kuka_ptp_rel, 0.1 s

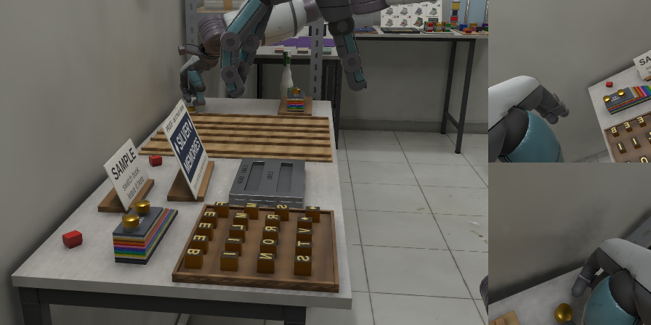R joints 107 43 -96 61 51 -68 86, 944 -483 19, 1 1 -100, 59 -81 0, 21, tips 24 29 133, 25 87 135, 9 54 92. L joints 61 95 -24 127 72 -70 50, 580 468 292, 0 0 -100, -98 -20 0, 119, tips 22 14 152, 30 -130 154, 6 -130 154. Torso joints 441. Base. Camera 545 1114 415, 14 -93 -34, -99 -15 0

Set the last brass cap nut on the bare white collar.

R: PTP_REL {A1 -0.17, A2 -0.26, A3 0.05, A4 -0.45, A5 -0.02, A6 0.20, A7 -0.08}
